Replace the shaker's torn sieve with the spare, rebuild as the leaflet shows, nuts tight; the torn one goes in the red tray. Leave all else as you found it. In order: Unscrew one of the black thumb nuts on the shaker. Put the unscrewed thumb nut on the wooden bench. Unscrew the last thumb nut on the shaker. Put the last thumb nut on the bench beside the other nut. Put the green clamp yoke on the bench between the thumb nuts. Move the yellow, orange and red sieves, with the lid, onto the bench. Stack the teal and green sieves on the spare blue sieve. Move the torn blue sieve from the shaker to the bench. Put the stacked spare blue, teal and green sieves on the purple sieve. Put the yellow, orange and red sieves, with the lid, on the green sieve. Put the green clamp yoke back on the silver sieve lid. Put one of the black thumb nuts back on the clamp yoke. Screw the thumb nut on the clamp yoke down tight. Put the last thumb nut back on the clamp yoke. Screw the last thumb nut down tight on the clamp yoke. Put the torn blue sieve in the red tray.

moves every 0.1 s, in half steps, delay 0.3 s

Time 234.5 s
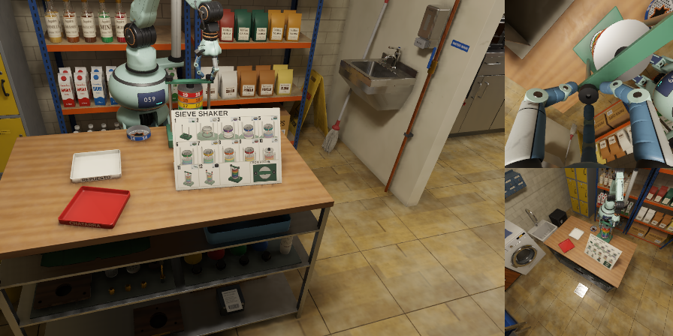C534 R466637622500600500443500582039t500472647i524514647m476514646e406545676

R500500500500506500500
R500500500500508500500t500506500i496498500m504498500
R500500500500518500500i496498500m504498500
R500500500500556500500t500501499i496498500m504498500
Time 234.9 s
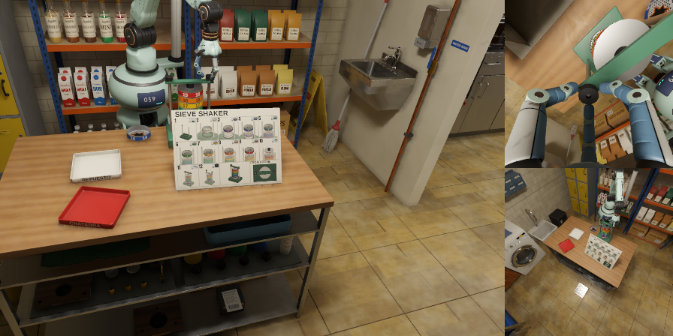C534 R466637622500600500444500583035t500475647i522513647m478513646e406545676

R500500500500596500500t500500499i499500500m504497500
R500500500500612500500t500507498i494497497m504497498
R500502500499618501500t500512496i488494494m510493495
R500502500499616501500t500516493i482491491m515490491
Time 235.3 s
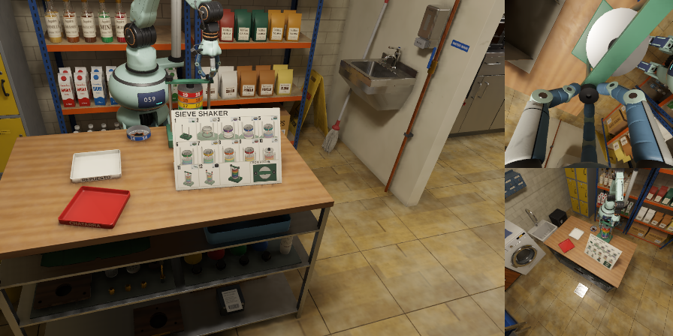C534 R466637622500600500472500596029t500477647i520511647m481512647e406545676

R499500501500614500500i483491491
R499500501500616500500t500514494
R500500500499616501500i485490492
R500500500499614501500
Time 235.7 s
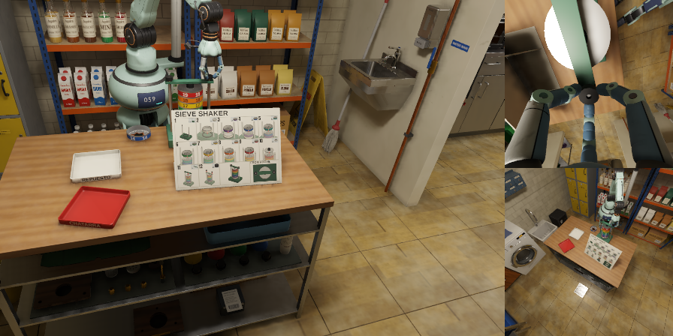C534 R466637622500600500557500582026t500479647i518511646m482511646e406545676

R500500500500614500500
R500500500500618500500
R500500500500616500500
R500500500500614500500
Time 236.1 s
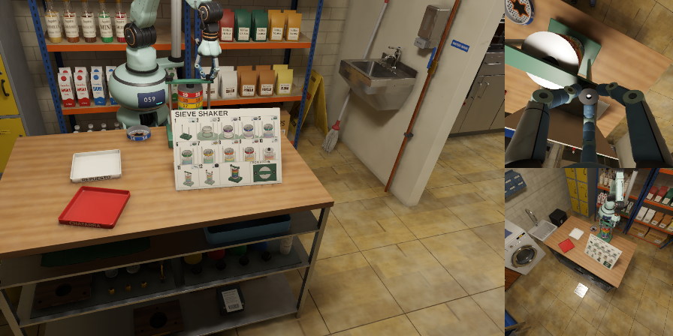C534 R466637622500600500600500508026t500479647i518511646m482511646e405545676

R500500500500614500500
R500500500500614500500
R500500500499616501500
R500500500499618501500
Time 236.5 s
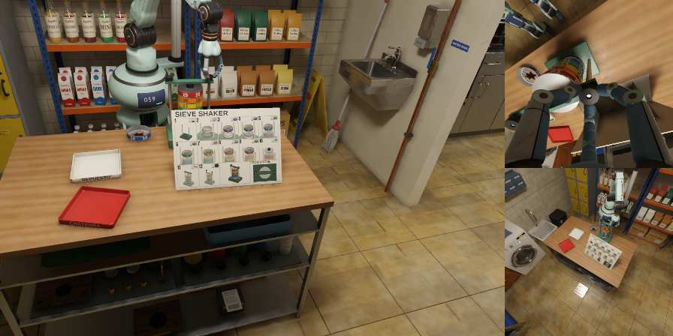C534 R466637622500600500569500427026t500479647i518511646m482511646e406545676

R500500500500614500500
R499500501500614500500
R499500501499616501500
R500500500499614501500
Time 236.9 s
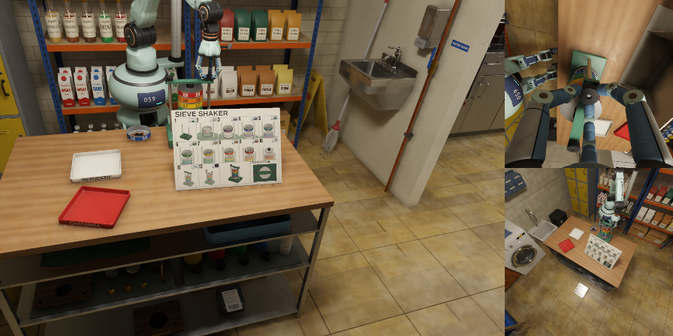C534 R466637622500600500488500401026t500479647i518511646m482511646e406545676

R500500500500618500500
R499500501500616500500
R499500501499616501500
R500500500499614501500
